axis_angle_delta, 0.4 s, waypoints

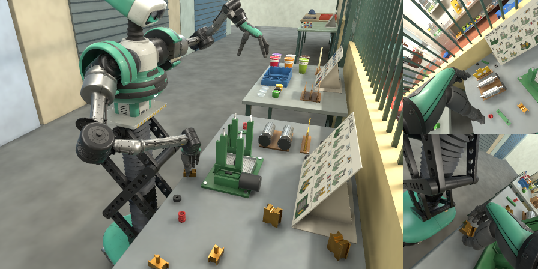R 273 -104 26, 0 0 -100, -43 90 0, 42, tips 15 18 124, 21 75 125, 4 75 125, -12 76 121, -27 77 109. L 423 300 425, -1 -1 -100, -100 -8 1, 96, tips 15 12 123, 21 -106 124, 4 -106 125, -13 -107 122, -28 -104 102. Base. Camera 708 -1060 706, -32 84 -44, 93 36 -1

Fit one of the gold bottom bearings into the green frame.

right position: 0.0 0.0 -0.9; rotation: 0.19 -0.96 0.19 0.1; gripper: 3.8; thumb: 0.0 0.4 0.0; index: 0.0 -0.2 0.0; middle: 0.0 -0.3 0.0; ring: 0.0 -0.3 0.0; little: 0.0 -0.3 0.0
left position: 0.0 0.0 0.0
